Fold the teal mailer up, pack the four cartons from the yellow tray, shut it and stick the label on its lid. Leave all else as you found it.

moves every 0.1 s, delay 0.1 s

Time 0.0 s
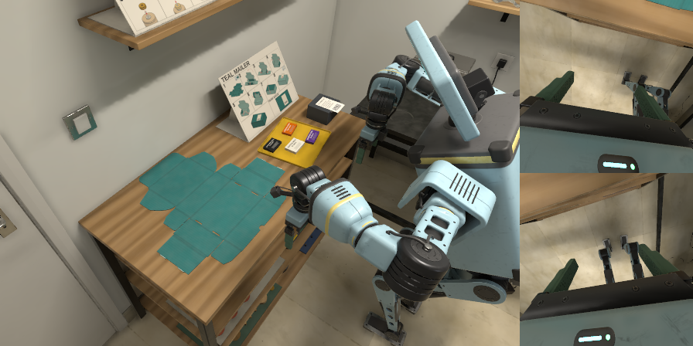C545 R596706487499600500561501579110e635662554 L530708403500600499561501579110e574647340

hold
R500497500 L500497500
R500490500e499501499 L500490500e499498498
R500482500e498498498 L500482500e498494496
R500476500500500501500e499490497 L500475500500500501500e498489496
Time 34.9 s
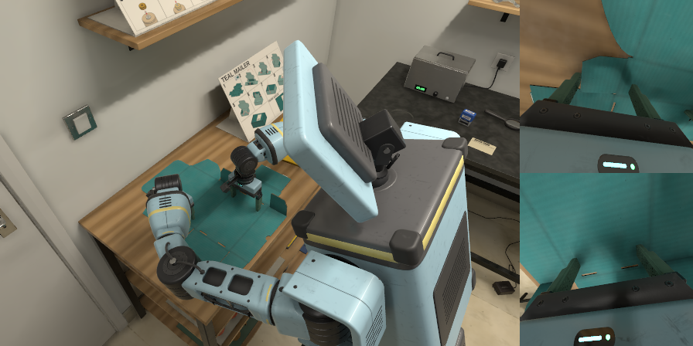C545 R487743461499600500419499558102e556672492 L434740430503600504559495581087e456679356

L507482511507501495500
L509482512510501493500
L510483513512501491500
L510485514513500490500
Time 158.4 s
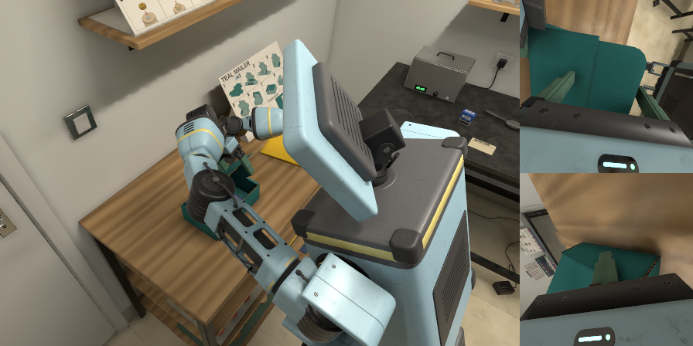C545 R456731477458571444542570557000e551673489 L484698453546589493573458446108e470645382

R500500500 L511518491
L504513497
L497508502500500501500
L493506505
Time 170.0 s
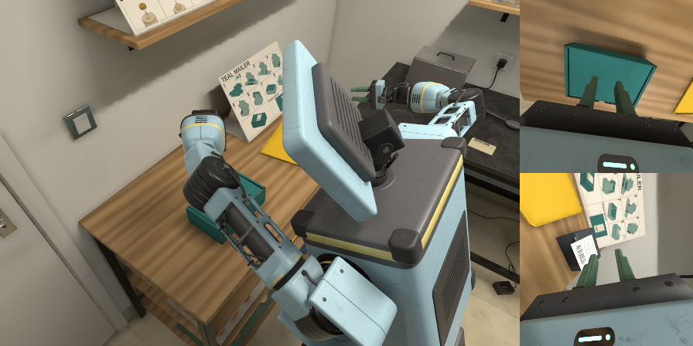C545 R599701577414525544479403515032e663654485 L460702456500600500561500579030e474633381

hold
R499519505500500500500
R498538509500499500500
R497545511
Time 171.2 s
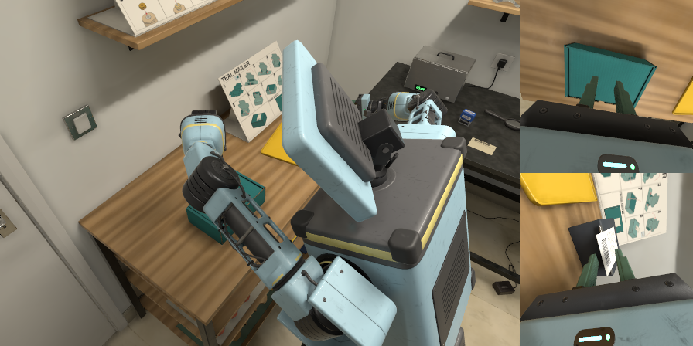C545 R591724587413526542479403515032e642666500 L460702456500600500561500579030e474633381

R500499500500500500468
hold
R500500500
hold
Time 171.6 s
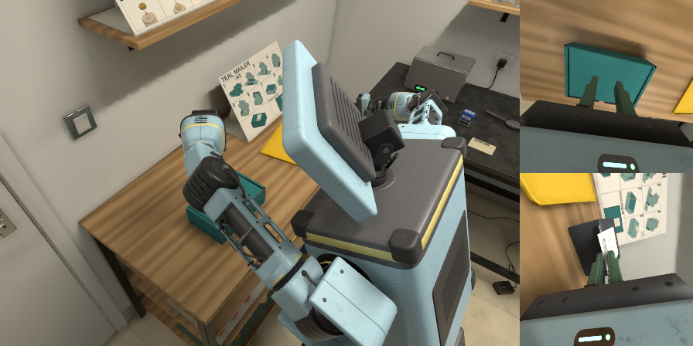C545 R591723587413525542480403514000e642666500 L460702456500600500561500579030e474633381

hold
hold
R507501495
R513498491
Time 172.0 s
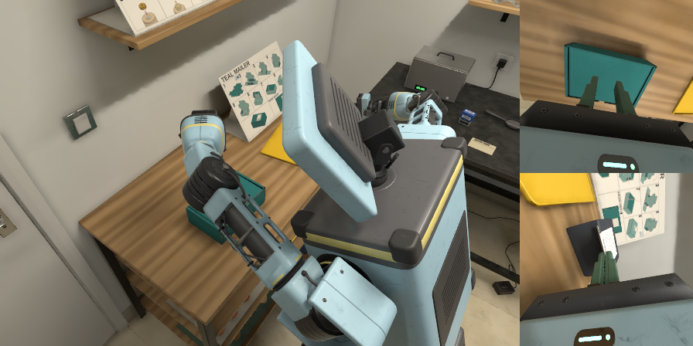C545 R591724586413525543480403514000e643666499 L460702456500600500561500579030e474633381

R517493489
R516488489500500500500
R515483489
R513478490
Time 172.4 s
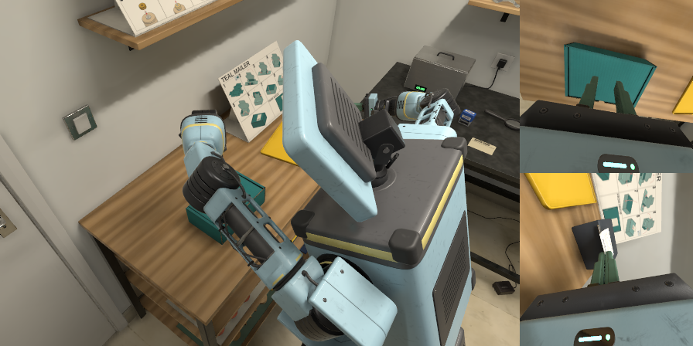C545 R599719581413526543479403515000e652661494 L460702456500600500561500579030e474633381

R513475491
R512477492
R507486495
R502495498
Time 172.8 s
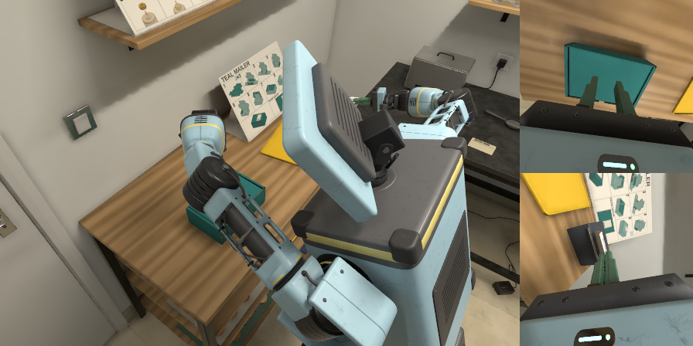C545 R603710578413526543479403515000e660657488 L460702455500600500561500579030e474633381

hold
hold
R481500489499502498500e510498491
R461498478497503495500e515494486
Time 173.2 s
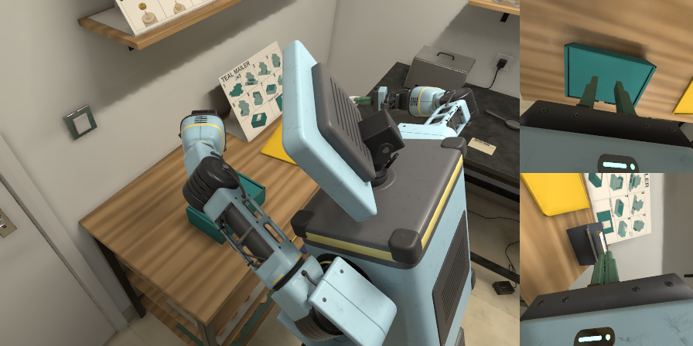C545 R601710576414527544477404516000e661656487 L460702456500600500561500579030e474633381

R453495472497503494500
R454497472497503494500
R454498473497504494500
R455497474497504494500
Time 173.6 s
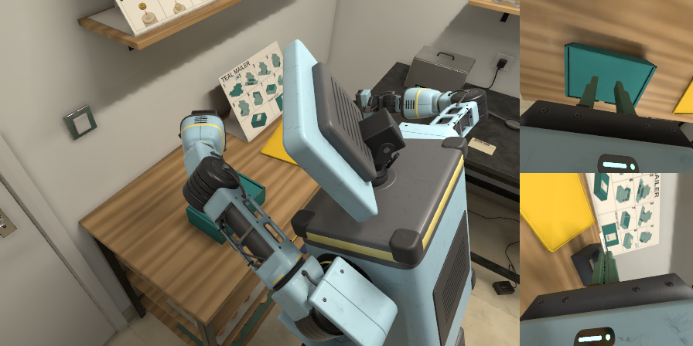C545 R582708566419535546471407521000e665653483 L460702455500600500561500579030e474633381

R455496473497503494500
R454497473497503494500
R455497474497503494500
R455497474497503494500
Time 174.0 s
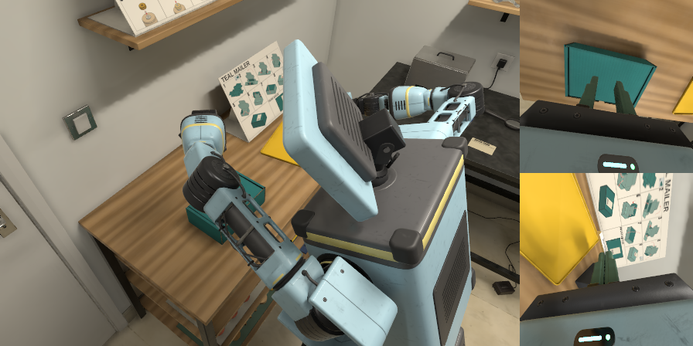C545 R560706553425546549463411527000e659648488 L460702455500600500561500579030e474633381

R455497474497504494500e480508517
R455497473498504494500
R455496471498503494500
R456497470498502495500
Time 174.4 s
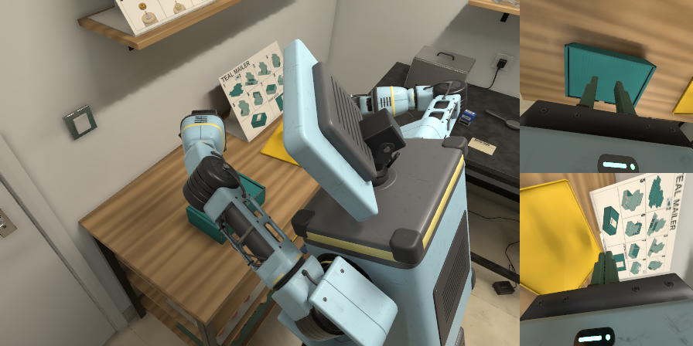C545 R541705541433554551457416533000e650655496 L460702456500600500561500579030e474633381

R457495468498501497500
R458495467499501498500
R459494465
R460494463
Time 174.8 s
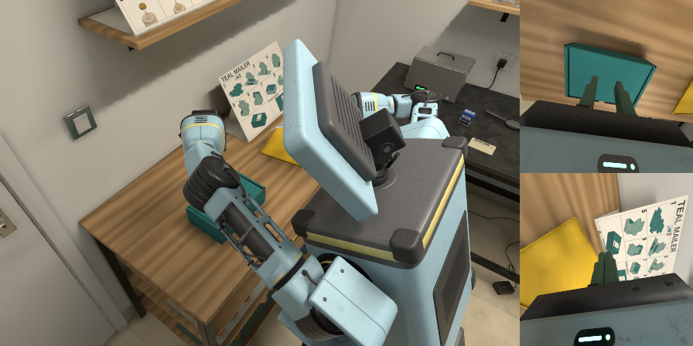C545 R522703527435557550455418535000e635669502 L460702456500600500561500579030e474633381

R460493463
R461495463
R464496460501499501500
R468498456501498502500e455521499
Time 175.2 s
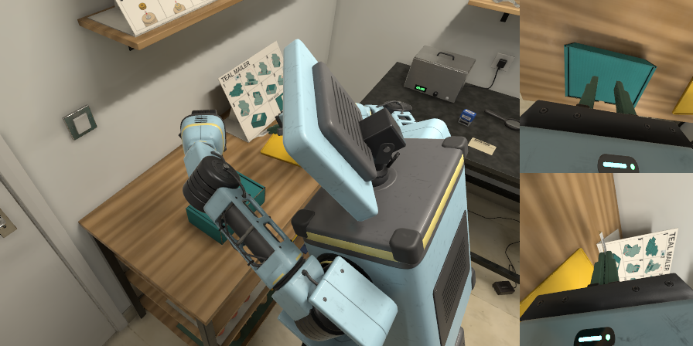C545 R505701511435557550455418535000e614682505 L460702456500600500561500579030e474633381

R475501452501498504500e461520496
R482503449502497505500e468521493
R486505447502496506500e472522490
R488506447502496507500
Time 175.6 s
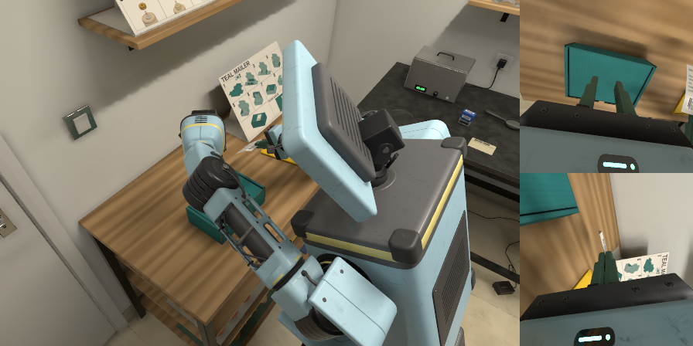C545 R496702489429551549460414531000e599691502 L460702456500600500561500579030e474633381

R488506447502496507500
R488507447502496506500 L500500500
R486508448504496507500
R483511450505497509500e469525474
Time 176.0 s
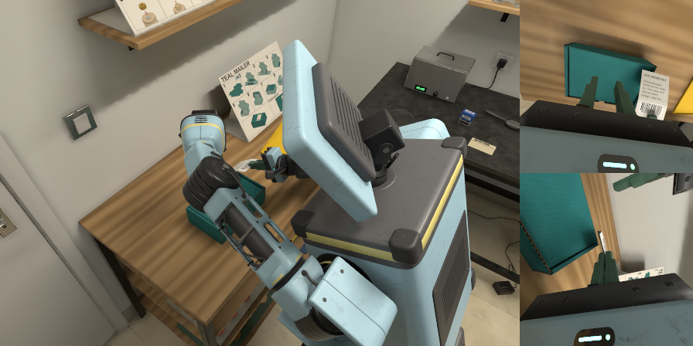C545 R490705466421541546467409525000e586702494 L460702456500600500561500579030e474633381

R479514454506498510500e470524471
R477516458507499510500e473523469
R484511473506500507500e483515479
R494504490
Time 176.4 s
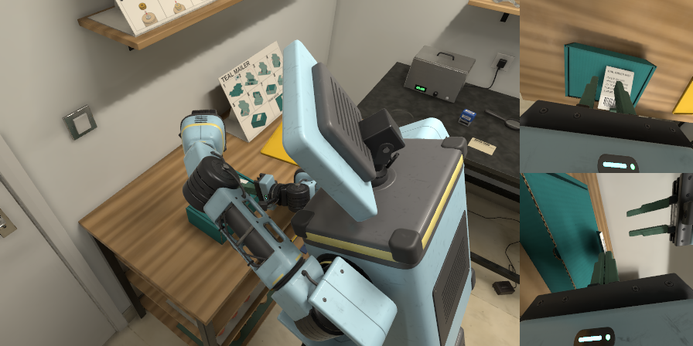C545 R482711449417527548478404517000e576710484 L460702456500600500561500579030e474633381

R500501500500499501500
hold
hold
hold
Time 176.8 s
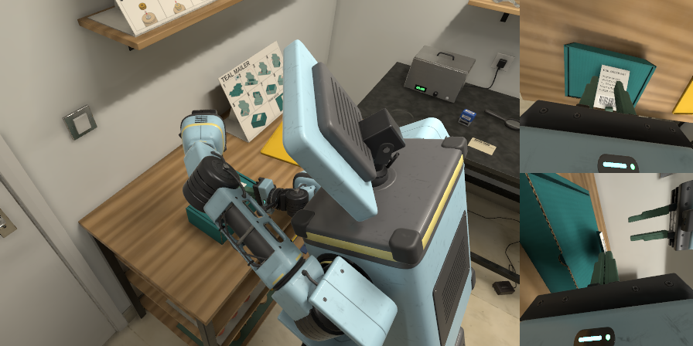C545 R482711449416525548480403516000e575711482 L460702456500600500561500579030e474633381

hold
R501507503 L504508503
R503515505 L508516506
R503517504 L511520508
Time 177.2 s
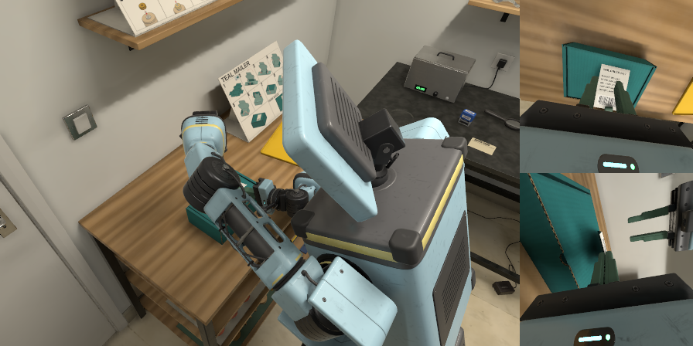C545 R482714450416525548480403516000e577712482 L462706457500600500561500579030e474635383

R502515501 L510519508e502516506
R502515498 L510519507e501517507
R502514497 L509520507500501500500
R502508499 L506526505
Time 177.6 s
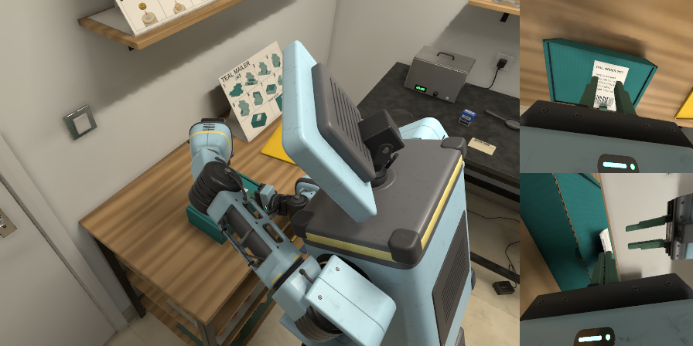C545 R483720449416525548480403516000e580714482 L466714460500600500561500579030e476642386

R501503500 L502532502
L500528500
L500519500e498515500
L500509500
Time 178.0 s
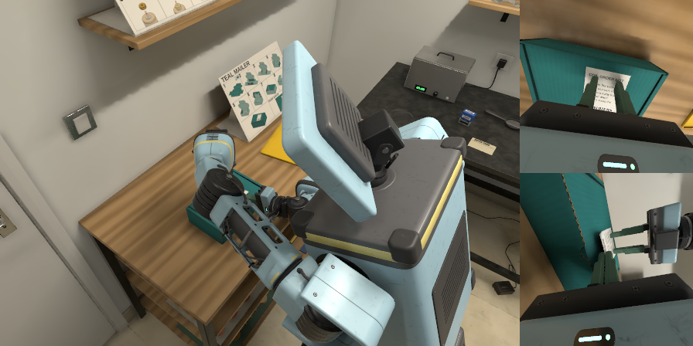C545 R483721450416525548480403516000e580715481 L467724460500600500562500579030e476648387

hold
L500507499
hold
hold
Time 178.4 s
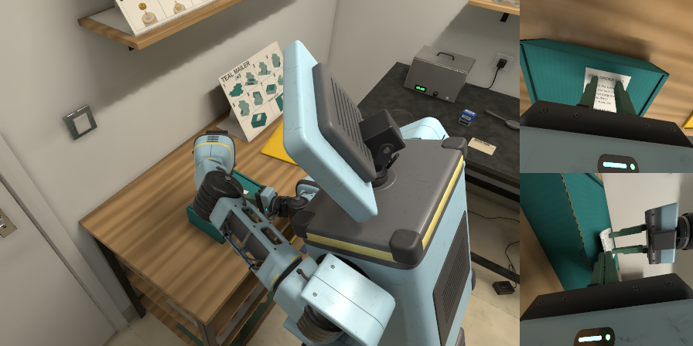C545 R483721450416525548480403516000e580715481 L467725460500600500562500579030e475649387

R500499500500500500510
R500498500500500500514
R500498500
R501498499
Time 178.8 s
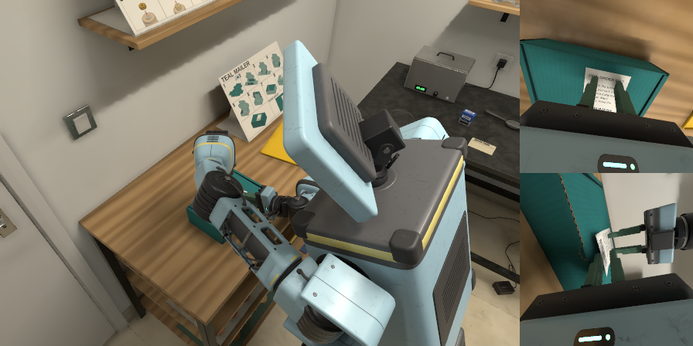C545 R484720449416525548480403516014e580714482 L467725460500600501562500579030e475649387

R505498496
R510498493e500501499
R512498490e501501498
R513496494499501499500 L500505499
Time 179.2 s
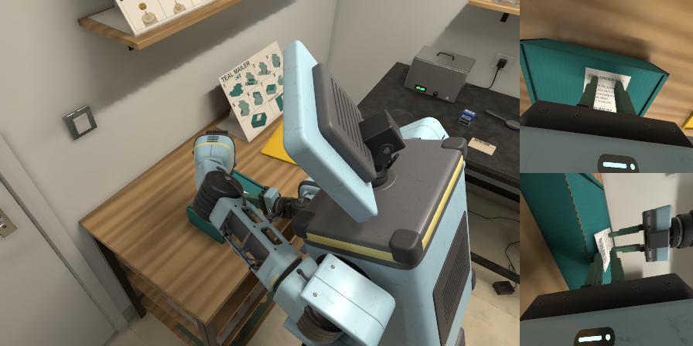C545 R487719446416525548480403516014e580715481 L467725460500600501562500579030e475649387

R518492512495501494500 L501499498
R523488532491502489507 L505493496
R521486538488504488500 L515493490
R516489535486507490511e514480521 L523498483
